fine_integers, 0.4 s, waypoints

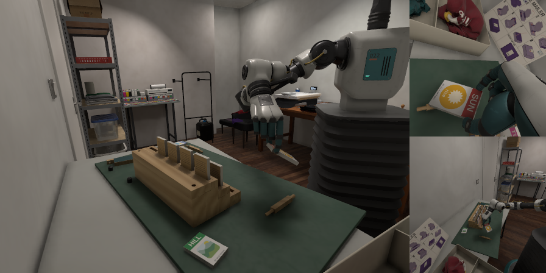R 451 -353 192, 0 7 -100, 95 30 2, 34, tips 15 13 124, 15 79 125, 6 45 62, -10 42 56, -22 42 51. Base. Camera 1032 -355 387, -91 -30 -29, -30 95 -4
45143,-35257,19157,-18272,-25039,-912,3384,1510,1293,12437,1488,7864,12533,631,4491,6223,-1036,4201,5637,-2184,4179,5117,0,0,0

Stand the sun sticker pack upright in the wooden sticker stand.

45743,-35536,18777,-18237,-24970,-891,1873,1589,2855,12252,1619,6444,12349,630,4480,6274,-1057,4221,5621,-2143,4183,5115,6289,-3127,-1884
